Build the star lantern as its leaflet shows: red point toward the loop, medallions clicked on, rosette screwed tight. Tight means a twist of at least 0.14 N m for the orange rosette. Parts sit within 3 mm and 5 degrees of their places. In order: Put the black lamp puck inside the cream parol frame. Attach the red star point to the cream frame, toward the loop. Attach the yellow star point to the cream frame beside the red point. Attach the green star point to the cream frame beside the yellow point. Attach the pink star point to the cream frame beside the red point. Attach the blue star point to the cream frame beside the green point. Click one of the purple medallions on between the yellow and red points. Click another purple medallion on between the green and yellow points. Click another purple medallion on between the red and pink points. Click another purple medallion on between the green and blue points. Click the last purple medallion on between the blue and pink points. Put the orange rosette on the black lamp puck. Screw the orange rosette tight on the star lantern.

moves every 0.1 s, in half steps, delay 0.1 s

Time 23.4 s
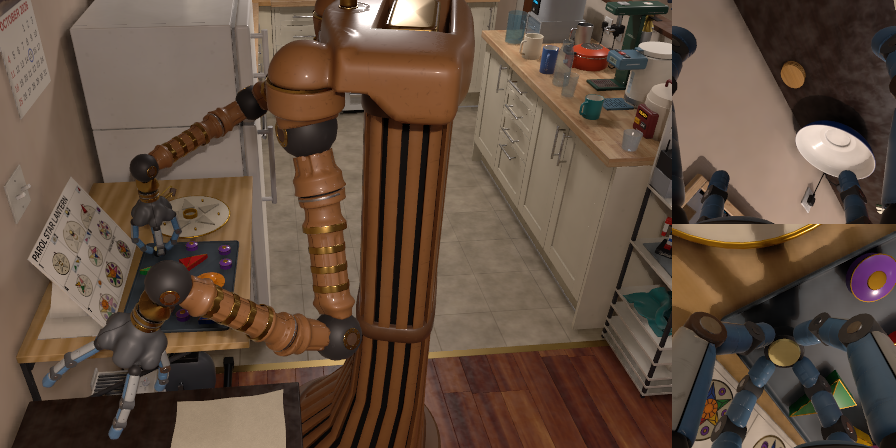C534 R362789656500600500538500407033t500474677i526500677m500526677r474500677e435698727 L390736465447585496576550541195t500610679i610500679m500390679r390500679e503739502

R506446513499504511500e513480532
R511436526498510530500
R519438540496514547500e575484583
R526450549497514557500e587478590
R528462559497516559500e599486581
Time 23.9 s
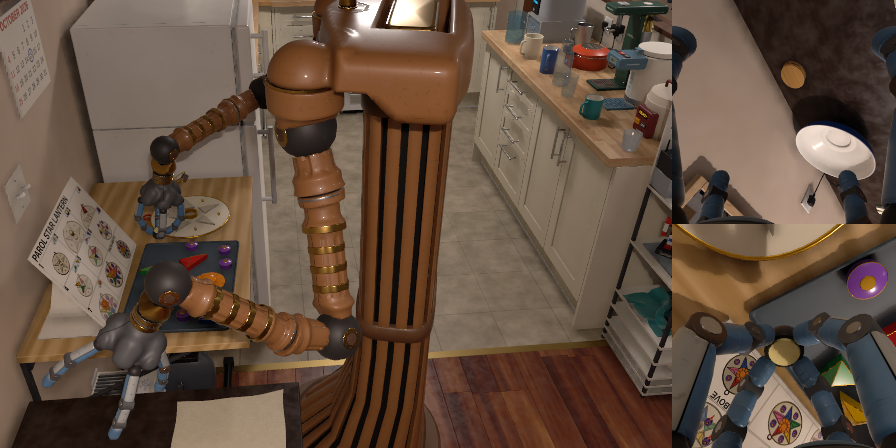C534 R364775662474597500529508405033t500474677i526500677m500526677r474500677e445694740 L390736465447585496576550541195t500610679i610500679m500390679r390500679e503739502

R530470571498520552500e619510565
R530474585499522542500e626522551
R530482604498526523500e609510541
R530492616497528503500e584492535
R528506617495530489500e559482527
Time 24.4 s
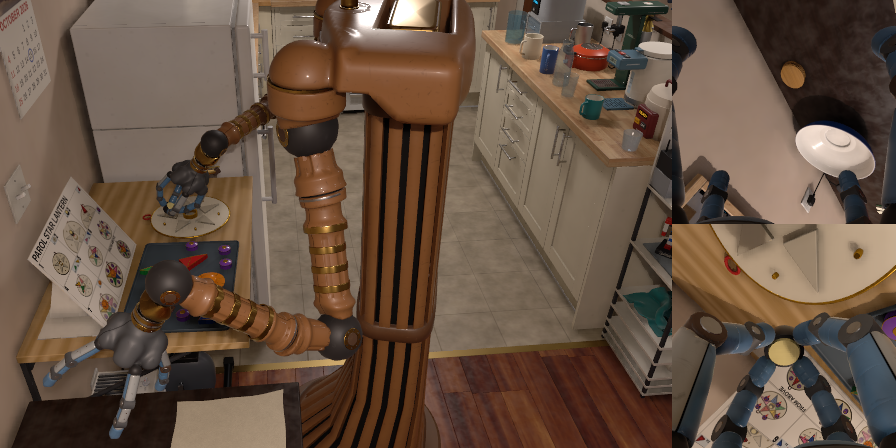C534 R371767685443581508505514401033t500474677i526500677m500526677r474500677e475694757 L390736465447585496576550541195t500610679i610500679m500390679r390500679e503739502

R521516606493530475500e533490516
R513522584488524458500e499504498
R506526561483520447500e458496491
R500528539480518443500
R497528526481514447500
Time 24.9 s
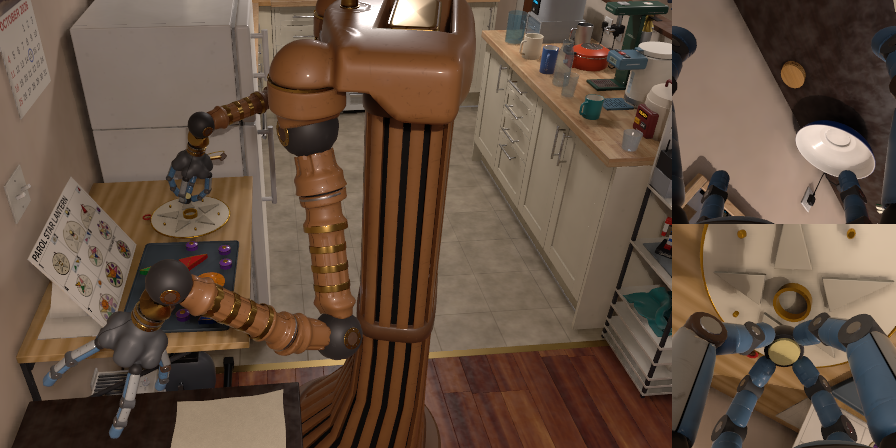C534 R376774710480598507483504401033t500474677i526500677m500526677r474500677e477691759 L390736465447585496576550541195t500610679i610500679m500390679r390500679e503739502

R499530511486512462500
R501526504492508477500
R502514501497504490500
hold
hold
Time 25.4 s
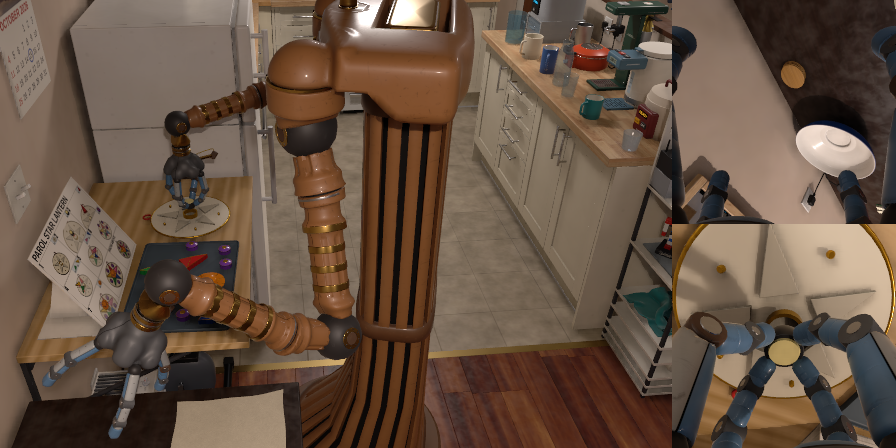C534 R376780712500600500477500403033t500474677i526500677m500526677r474500677e469691756 L390736465447585496576550541195t500610679i610500679m500390679r390500679e503739502

R502498499
hold
hold
hold
R501498498
hold
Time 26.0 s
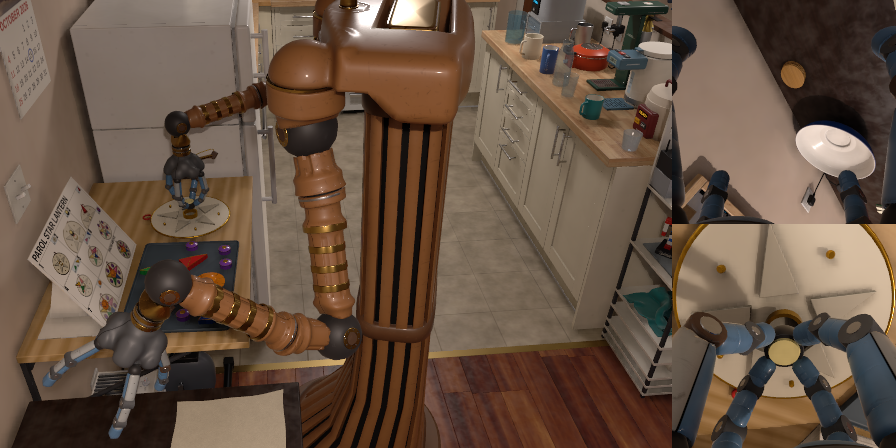C534 R376780712500600500477500403033t500474677i526500677m500526677r474500677e469691756 L390736465447585496577550541195t500610679i610500679m500390679r390500679e503739502

hold
R501508502
R499518502
R500520500
R500516500
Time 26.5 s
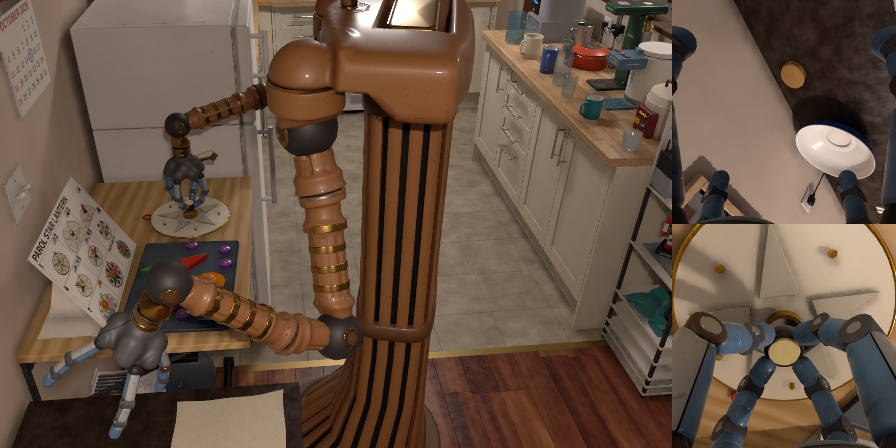C534 R376782712500600500477500403033t500474677i526500677m500526677r474500677e468692755 L390736465447585496576550541195t500610679i610500679m500390679r390500679e503739502

R502512499
R502510499
R502508499
R502506499
R502506499
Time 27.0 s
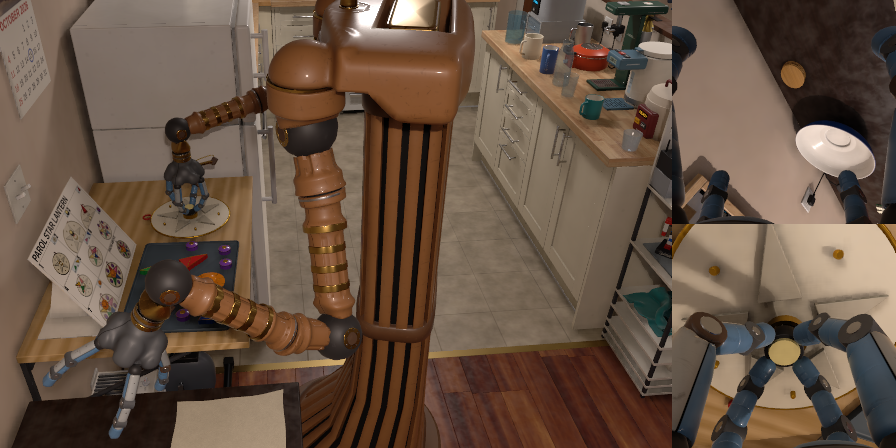C534 R376786712500600500477500403033t500474677i526500677m500526677r474500677e468694754 L390736465447585496576550541195t500610679i610500679m500390679r390500679e503739502

R502504499
R502502499
hold
hold
Rt500518490m499476487r526499485
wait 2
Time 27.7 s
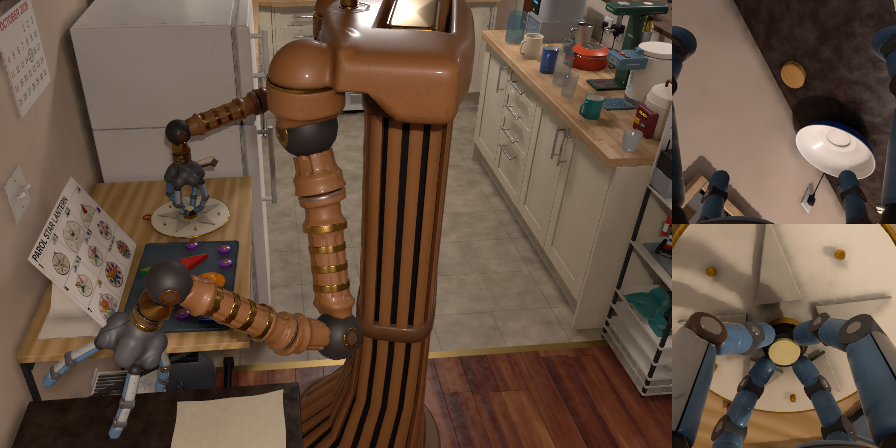C534 R376787712500600500477500403033t500474677i526500677m500526677r474500677e468694754 L390736465447585496576550541195t500610679i610500679m500390679r390500679e503739502

R502500499t500509495i486500493m500487494r514500493
Rt500499500i499500500m500499500r501500500
R502500499i501500500m500501500r499500500
Rt500499500i501500500m500501500r499500500
Rt500499499i502500499m500502499r499500499
Rt500498499i502500499m500502499r498500499
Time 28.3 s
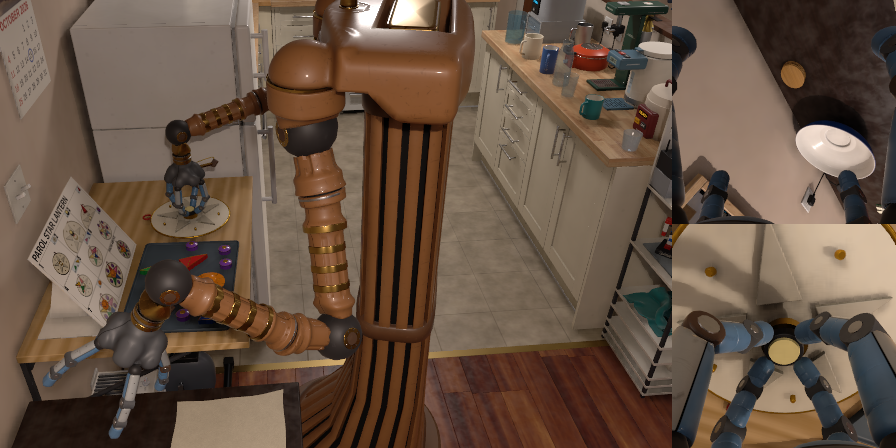C534 R376787711500600500477500403037t500472678i528500678m500528678r472500678e468694754 L390736465447585496576550541195t500610679i610500679m500390679r390500679e503739502

Rt500491500i509500500m500509500r491500500
Rt500491501m500508501r491500501
Ri507500501
R502496501t500498501i503500501m500503501
R502484501
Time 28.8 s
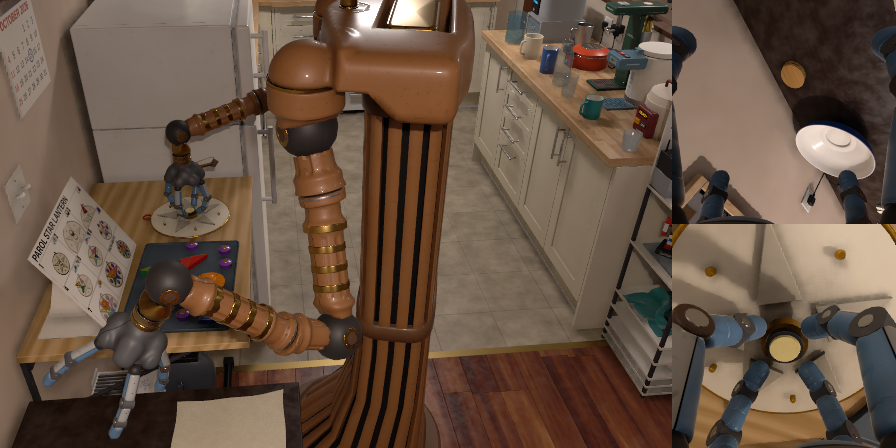C534 R376787711500600500477500403054t500463678i536500678m500536678r464500678e468694754 L390736465447585496576550541195t500610679i610500679m500390679r390500679e503739502

R502470499
R502452499
R502440499e494470514
R502440499
R500446500
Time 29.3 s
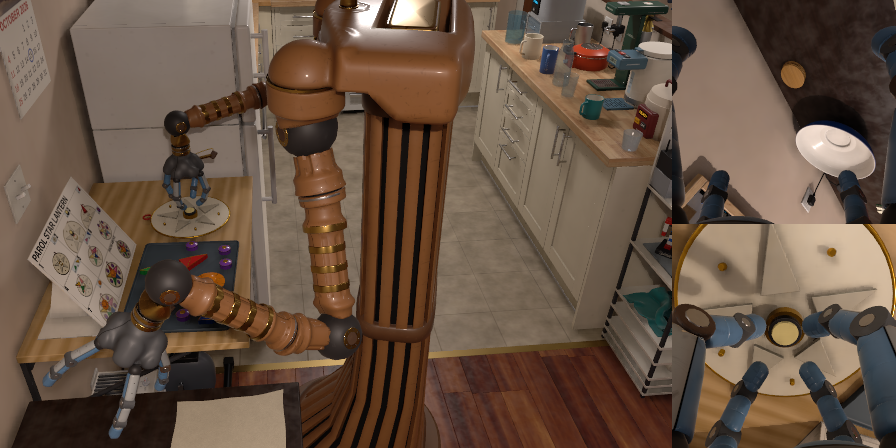C534 R376778712500600500477500403055t500463679i537500679m500537678r463500678e468690756 L390736465447585496576550541195t500610679i610500679m500390679r390500679e503739502

R502462499
R502478501
hold
hold
hold
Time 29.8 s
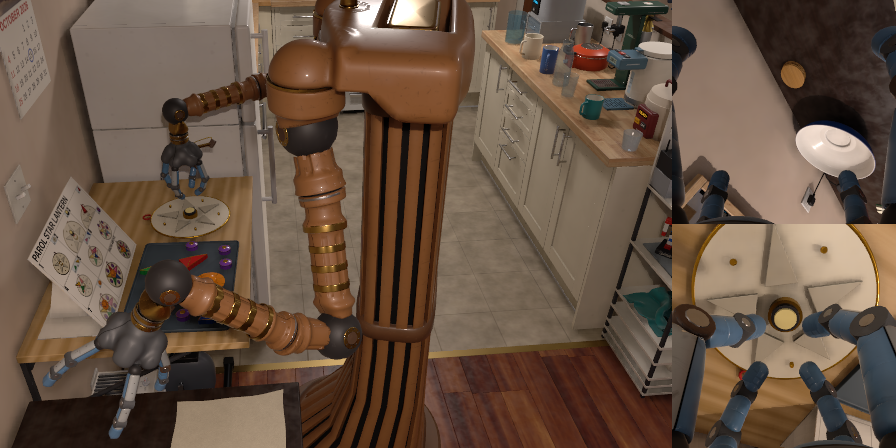C534 R376769712500600500477500403055t500463679i537500679m500537678r463500678e468686758 L390736465447585496576550541195t500610679i610500679m500390679r390500679e503739502

Rt500496502i506500502m500504502r494500502
Rt500479506i522500505m500521506r477500506
Rt500458506i573500500m500545506r427500500
R502498499t500446501i585500490m500561500r415500490
Rt500449495i578500479m500553495r423500479
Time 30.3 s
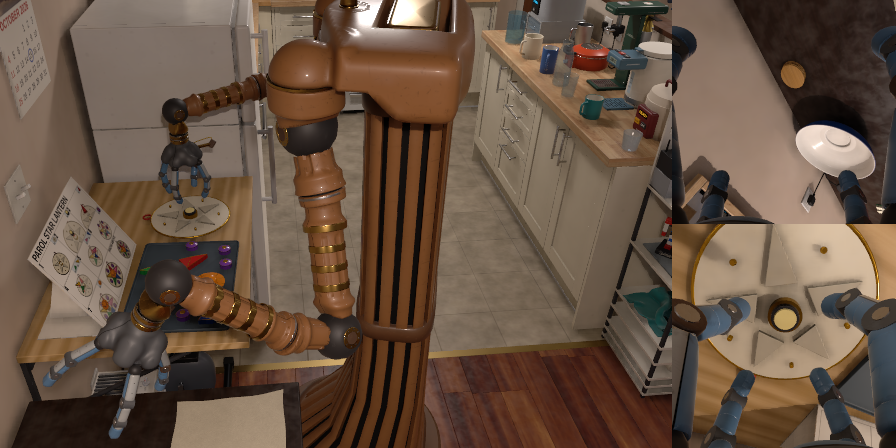C534 R376769712500600500477500403113t500433685i579500686m500566685r421500686e468686758 L390736465447585496576550541195t500610679i610500679m500390679r390500679e503739502

Rt500467494i547500476m500534493r453500476
Rt500483496
Ri511500491r489500491
Ri509500492r495500496
Ri505500496r495500496
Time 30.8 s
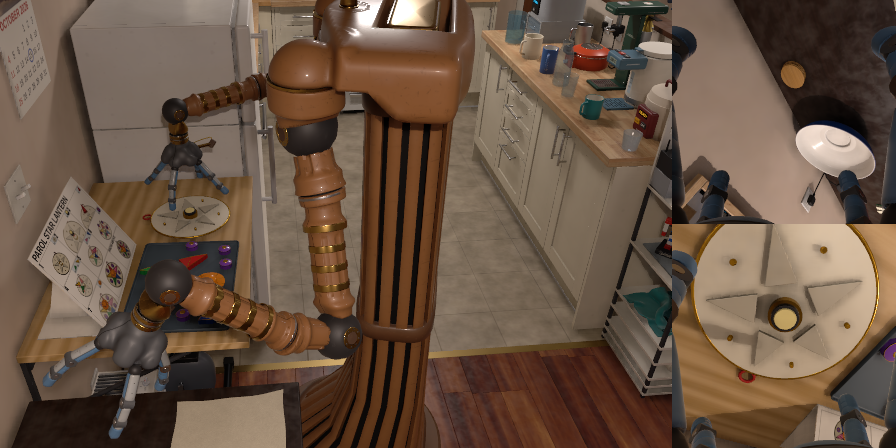C534 R376769712500600500477500403196t500390679i643500660m500609679r357500660e468686758 L390736465447585496576550541195t500610679i610500679m500390679r390500679e503739502

R504492491502506501500t500509500i503500497m500494500r497500497
R506480478509514504500t500513500m500488500
R510470462520524511500m500488500
R513466449532532520500t500508499m500489500
R516468438541538528500t500505500m500489500
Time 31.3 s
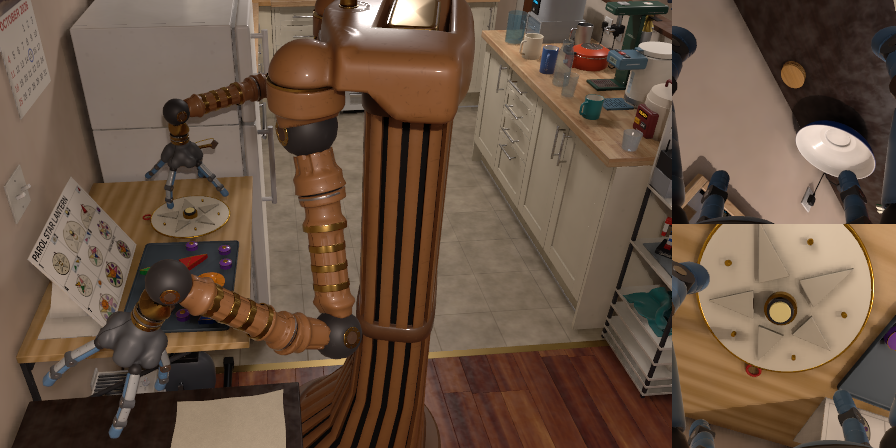C534 R377765707495599511464508407176t500402679i646500658m500598679r357500660e467687758 L390736465447585496576550541195t500610679i610500679m500390679r390500679e503739502

R517472433542540534500t500505500m500488500
R518476431538542541500t500506500m500488500
R519478426527544546500t500507500m500488500
R520482422513546546500t500508500m500488500e450540439
R521486418495548543500t500508500m500488500e448516452
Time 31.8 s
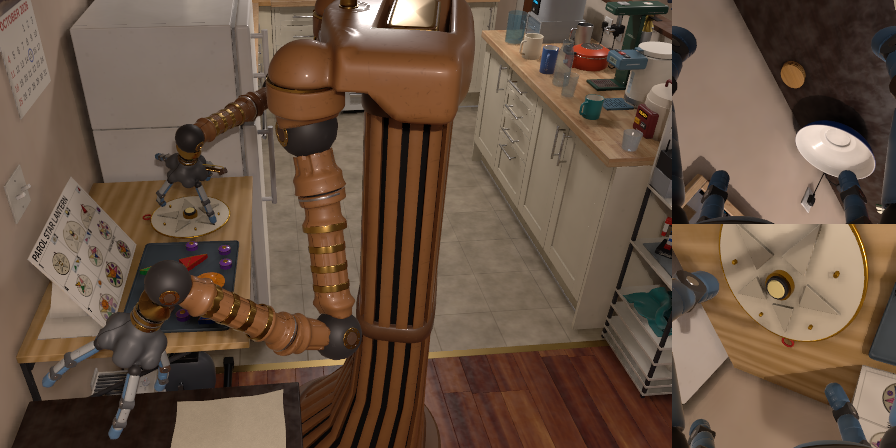C534 R380757689473584547425513435149t500412679i646500657m500580679r357500661e455695746 L390736465447585496577550541195t500610679i610500679m500390679r390500679e503739502

R520490416480548541500t500508500m500488500e452504459
R520496416473548538500t500508500m500488500e456502462
R520504420471548537500t500508500m500488500e460502461
R520510420468548536500t500508500m500488500e463504462
R521518424465548532500t500508500m500488500e467506461
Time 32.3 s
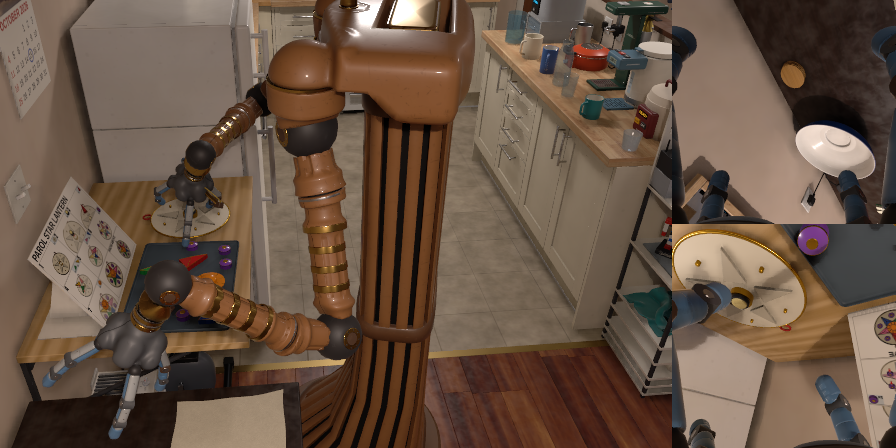C534 R384756666464582545407471478119t500424679i646500657m500563679r357500661e443698734 L390736465447585496576550541195t500610679i610500679m500390679r390500679e503739502

R520524428464550528500t500511500m500488500e487526460
R514528436461552517500t500512500m500488500e522558461
R510534447455550502500t500512500m500488500e550578463
R508538461455548487500t500512500m500488500e546560477
R504542470456548477500t500513500m500487500e518522491 L503496503
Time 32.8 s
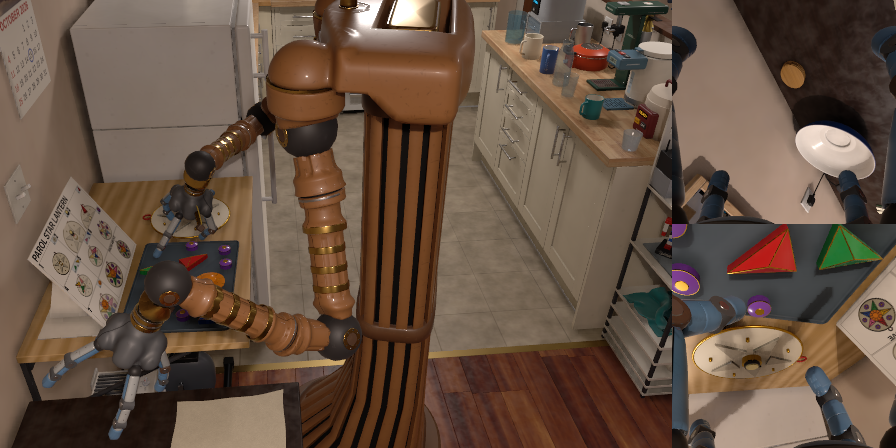C534 R388765647471590531416460536086t500441679i646500657m500546679r357500661e444710723 L390736465447585496577550541195t500610679i610500679m500390679r390500679e503739502

R499544480461546469500t500513500m500494500e495492504
R496548486465544464500t500513500m500494500e496496501
R496548493473538470500t500513500e510516491
R499546498485530481500t500502499m500495499e519526486
R502532501494518491500t500507497i496500504m500486495r499500499e514518490
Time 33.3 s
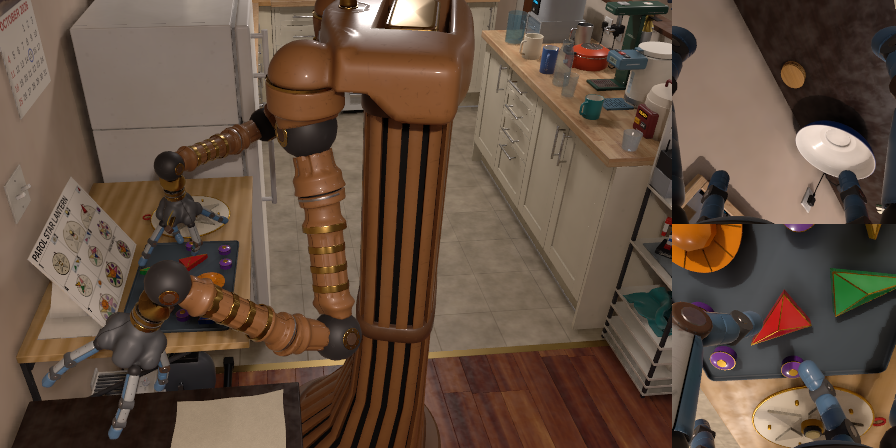C534 R388778641504600508434497575055t500461679i646500657m500535679r357500661e446714720 L389736465447585496577550541195t500610679i610500679m500390679r390500679e503739502

R502514501t500504500i501500500m500500499r497500497
R503502503498500501500t500507498i498500502m500494497r498500498
Rt500511496i496500503m500489494r501500500
Rt500500501i501500499m500505502r495500496
Rr497500497
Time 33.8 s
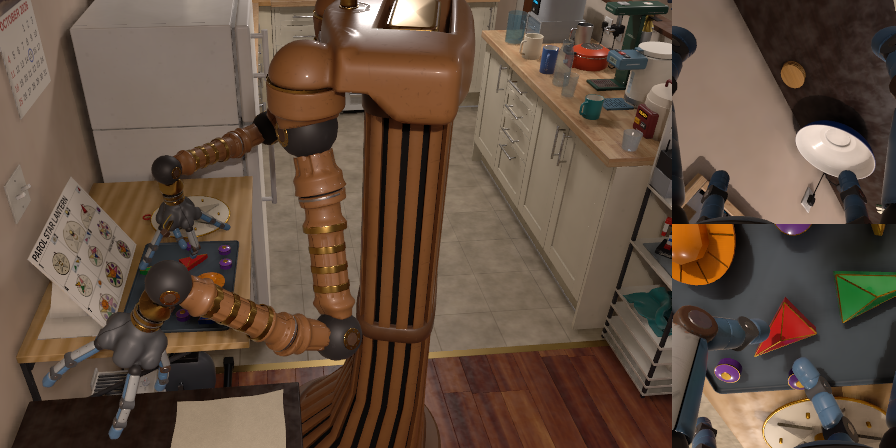C534 R389781641507600505438500579034t500470675i641500662m500523674r361500664e448716719 L390736465447585496576550541195t500610679i610500679m500390679r390500679e503739502

Ri505500496r497500497
R501498504i505500496m500505502r495500496
Rr494500494
Ri501500499
Ri501500499r495500496
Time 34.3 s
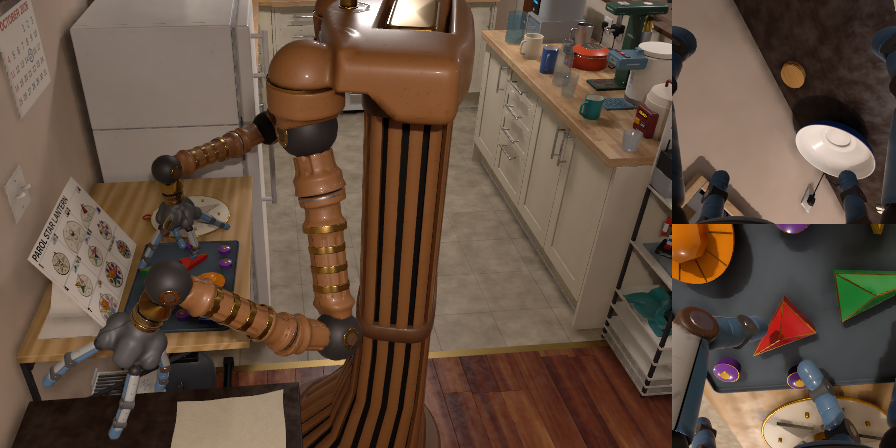C534 R389781641507600505438500578050t500465679i645500659m500534679r359500662e448716719 L390736465447585496576550541195t500610679i610500679m500390679r390500679e503739502

Rr495500496
R502500501i502500498
R504508501
R504520499
R502528499
R502532501i503500497
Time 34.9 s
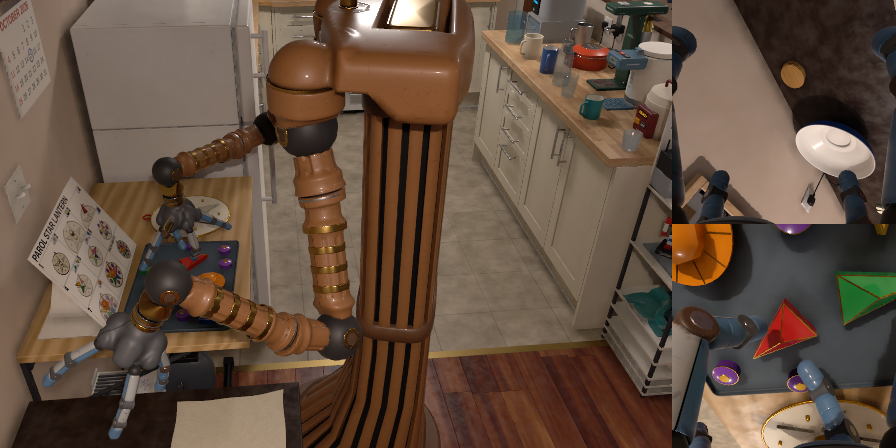C534 R389783641507600505438500578050t500465679i644500660m500534679r354500658e449717719 L390736465447585496576550541195t500610679i610500679m500390679r390500679e503739502

R502530501
R502524501
R502516501
R502508501
hold
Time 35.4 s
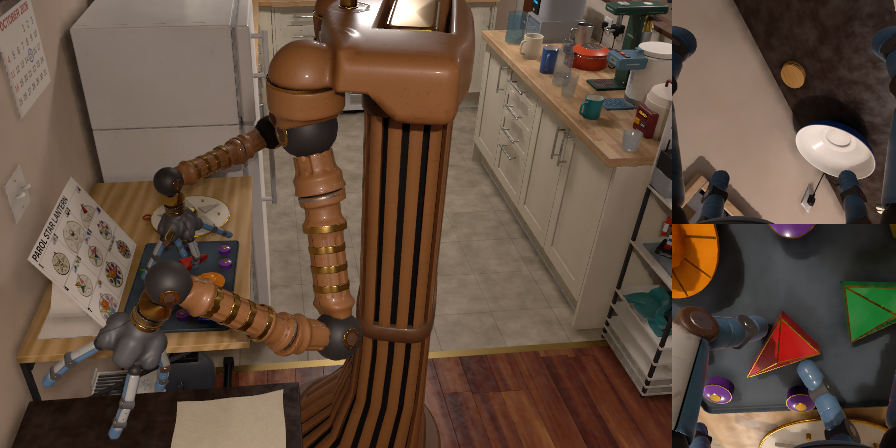C534 R389791641507600505438500578050t500465679i644500660m500534679r354500658e451719717 L390736465447585496577550541195t500610679i610500679m500390679r390500679e503739502

hold
hold
Rt500506500i502500498m500494500
Rt500512500m500489500
Rt500512500m500488500
Rt500505498m500493497r501500500
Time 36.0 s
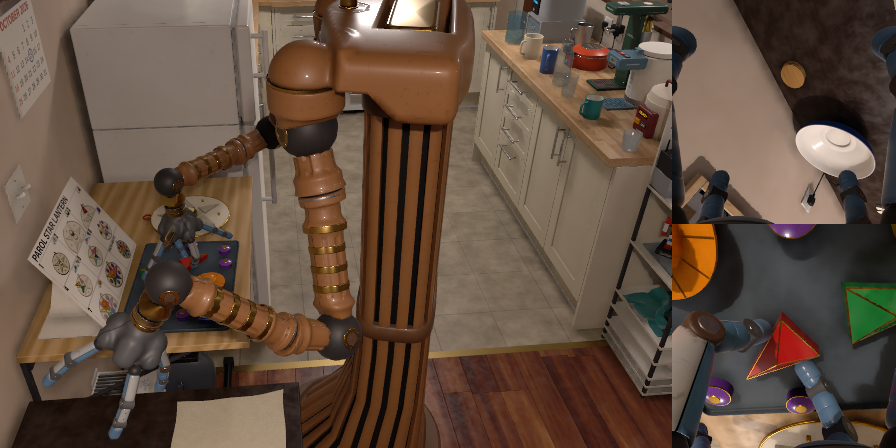C534 R389791641507600505438500578038t500472680i643500661m500529680r354500658e451719717 L390736465447585496576550541195t500610679i610500679m500390679r390500679e503739502

Rt500508494i499500500m500486492r504500503
Rt500513491i495500504m500479487r508500506
Rt500515492i493500506m500478488r508500506
Rt500516492i494500505m500478488r508500506
Ri495500503r508500506
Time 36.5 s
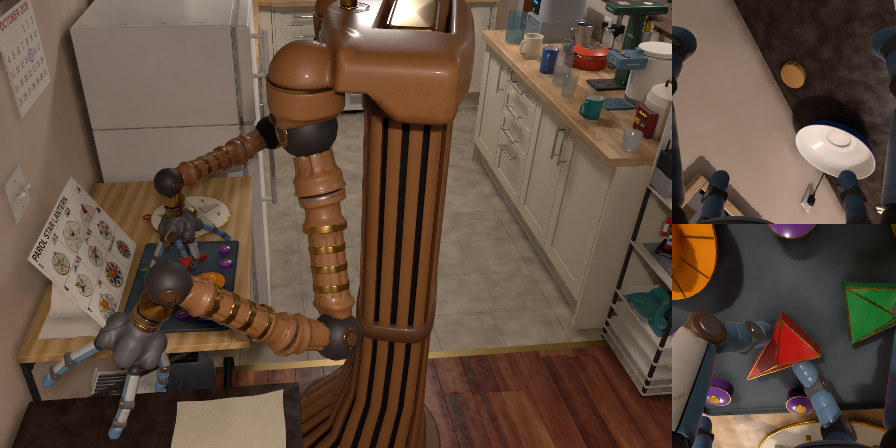C534 R389791641507600505438500578034t500473678i635500667m500527678r362500664e451719717 L390736465447585496577550541195t500610679i610500679m500390679r390500679e503739502

Ri496500503r508500505
Ri498500501r508500505
Ri504500497r497500497
Rr497500497
hold
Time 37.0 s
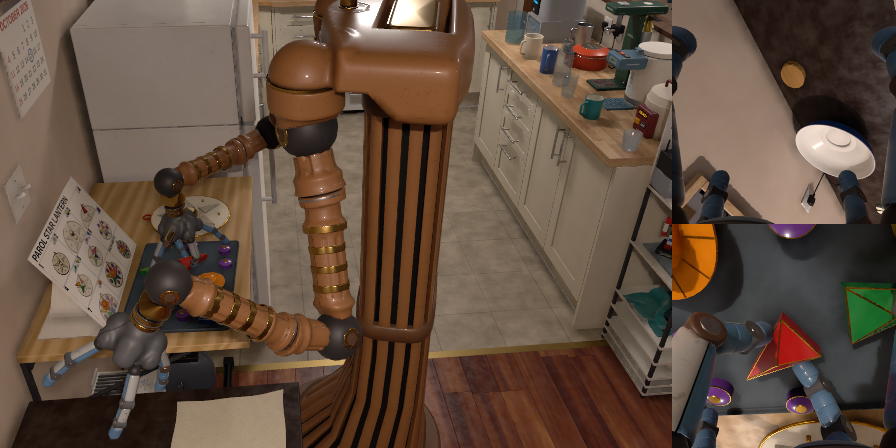C534 R389791641507600505438500578034t500473678i631500669m500527678r368500667e451719717 L390736465447585496576550541195t500610679i610500679m500390679r390500679e503739502

Ri503500497r496500496
Ri503500497r494500495
Ri503500497r493500495
Ri503500497r495500496
hold
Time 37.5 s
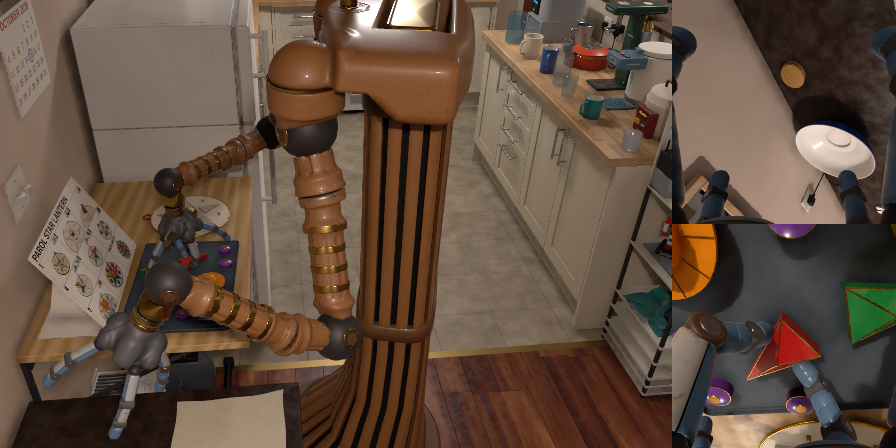C534 R389791641507600505438500578034t500473678i634500666m500527678r362500662e451719717 L390736465447585496576550541195t500610679i610500679m500390679r390500679e503739502

hold
hold
R503476503e489490507
R502450506501498502500e485480512
R497428513504484507500e479468520
R495420520509470512500e471456531
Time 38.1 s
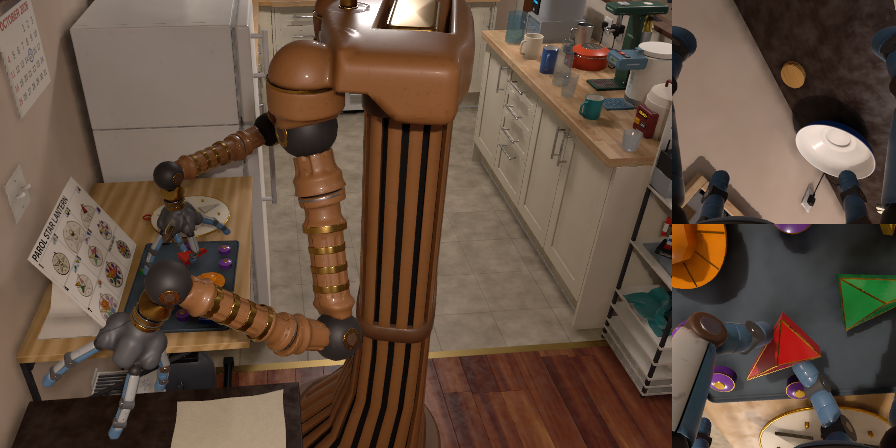C534 R388784642506600506436499577034t500473678i636500665m500527678r361500661e449717719 L390736465447585496576550541195t500610679i610500679m500390679r390500679e503739502

R493426529518460522500e464444537
R492440533528454528500e460436536
R490452540536452525500e454430529
R487460545539452522500e450424522
R483466552544452515500e447420517
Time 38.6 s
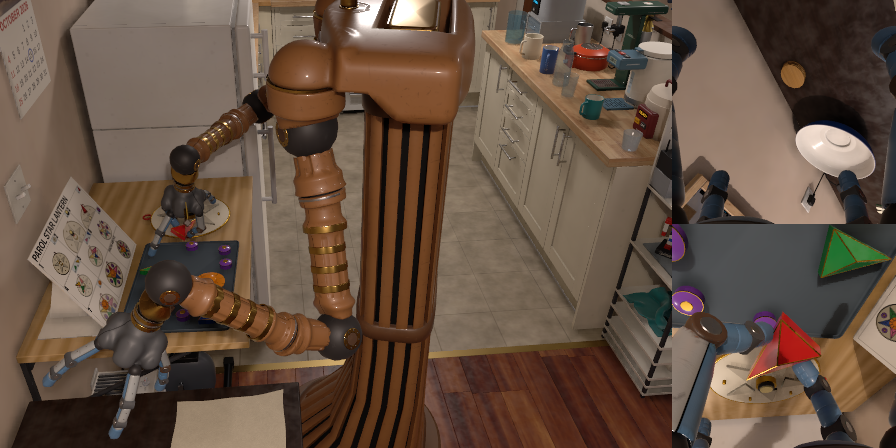C534 R385767651478594527415468541034t500473678i636500665m500527678r361500661e440702729 L390736465447585496576550541195t500610679i610500679m500390679r390500679e503739502

R480472557545452506500e447418510
R476476565542454493500e453414511
R473480569538454481500e460410513
R471486574536454472500
R469492577532456466500
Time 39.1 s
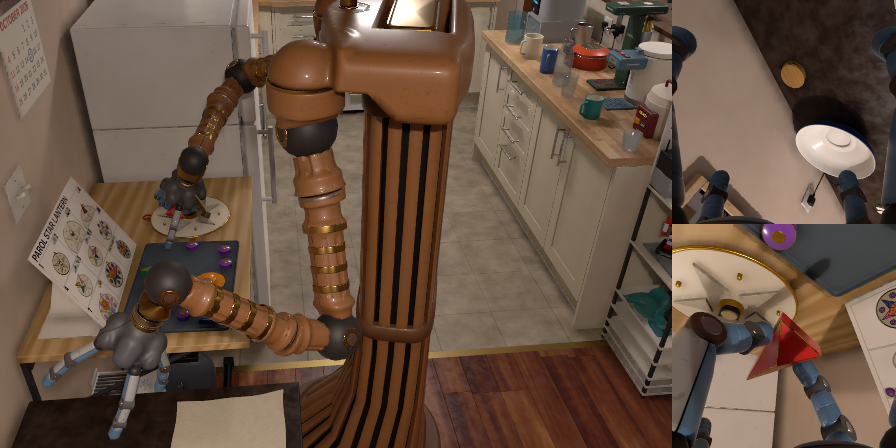C534 R377760671464580548407471479034t500473678i636500665m500527678r361500661e426673734 L390736465447585496576550541195t500610679i610500679m500390679r390500679e503739502

R469496575528456465500
R470502572527456463500e485424512
R470508572525454462500e485430504
R470512571520454461500e491438506
R471516570510454460500e505444517
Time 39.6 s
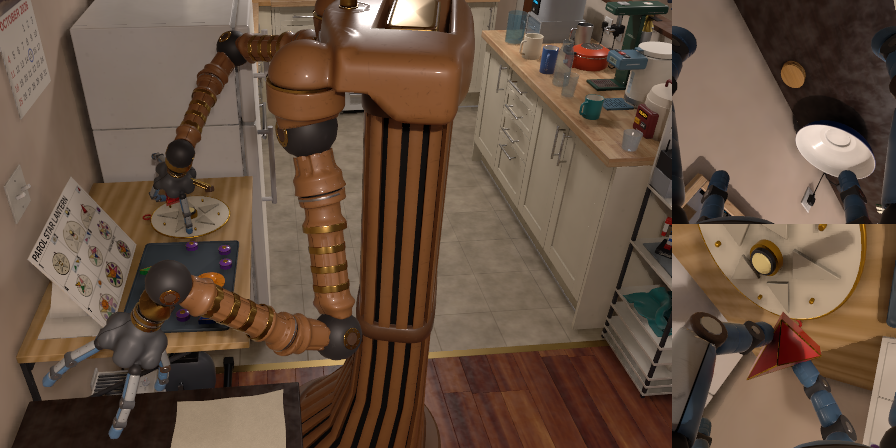C534 R368761689469579553420508441034t500473678i636500665m500527678r361500661e423657737 L390736465447585496576550541195t500610679i610500679m500390679r390500679e503739502

R475520567499452457500e519444532
R479524560487452460500e532458541
R483526552477454463500e542470547
R487528543471456469500e538474539
R487526537468460475500e534476534
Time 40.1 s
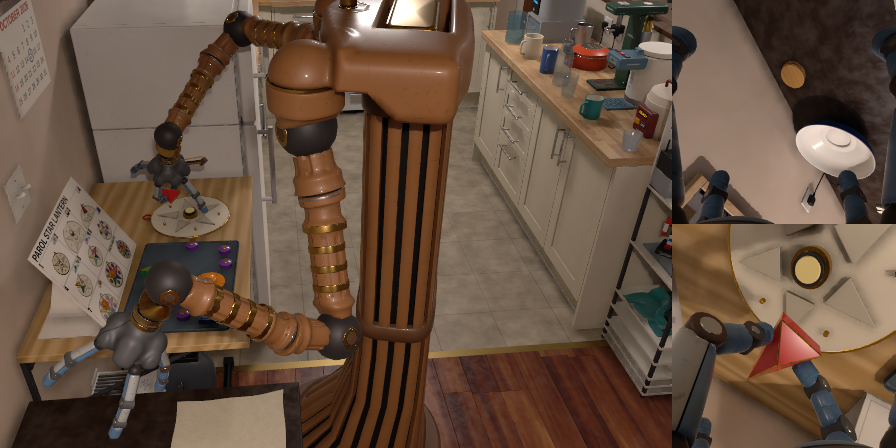C534 R362769706482593531465524409034t500474678i636500665m500527678r361500661e430642747 L390736465447585496576550541195t500610679i610500679m500390679r390500679e503739502

R489528528468462480500e533498530
R492530523469462484500e535516530
R495534518472464487500e529534521
R499536513479470493500e518538512
R502536506489478497500
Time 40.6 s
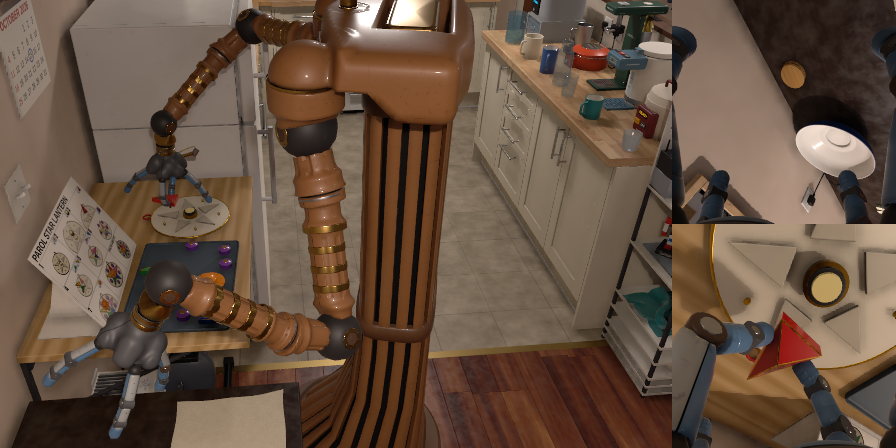C534 R360777710491600504497503400034t500474678i636500665m500527678r361500661e437644753 L390736465447585496576550541195t500610679i610500679m500390679r390500679e503739502

R504524501496488499500
R501506498498496501500
hold
hold
hold
